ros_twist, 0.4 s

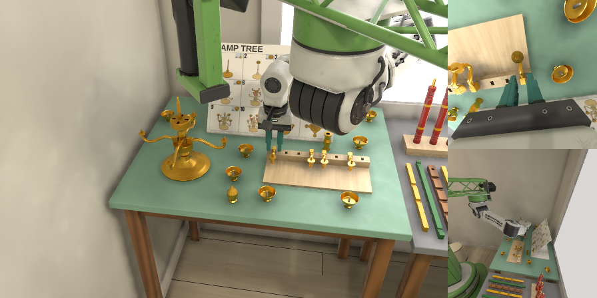R 691 -142 59, 3 -3 -100, 63 78 0, 21. Base. Camera -120 425 765, 73 -36 -59, -47 -88 -4

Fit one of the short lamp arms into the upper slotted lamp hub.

twist: {linear: {x: 0.001, y: 0.000, z: -0.025}, angular: {x: 0.00, y: 0.00, z: 0.00}}
gripper: {position: 0.021}
cmd_vel: {linear: {x: 0.000, y: 0.000}, angular: {z: 0.000}}
